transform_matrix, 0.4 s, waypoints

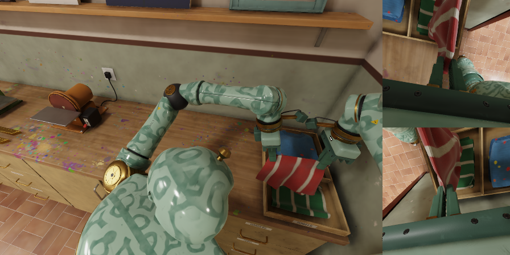R 574 -168 264, -6 0 -100, 85 52 -6, 4. L 493 -46 268, 11 -32 -94, -87 -50 6, 12. Base. Camera 52 -129 738, 50 53 -68, 72 -69 -1
right matrix: -0.521 0.851 -0.065 0.574 0.853 0.522 0.000 -0.168 0.034 -0.055 -0.998 0.264; gripper: 0.004
left matrix: 0.486 -0.866 0.114 0.493 -0.808 -0.496 -0.319 -0.046 0.333 0.063 -0.941 0.268; gripper: 0.012
base: 0.000 0.000 0.000

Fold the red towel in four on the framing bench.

right matrix: -0.516 0.855 -0.054 0.544 0.853 0.518 0.063 -0.099 0.082 -0.013 -0.997 0.259; gripper: 0.006
left matrix: 0.492 -0.859 0.143 0.463 -0.810 -0.512 -0.285 0.023 0.318 0.025 -0.948 0.262; gripper: 0.007
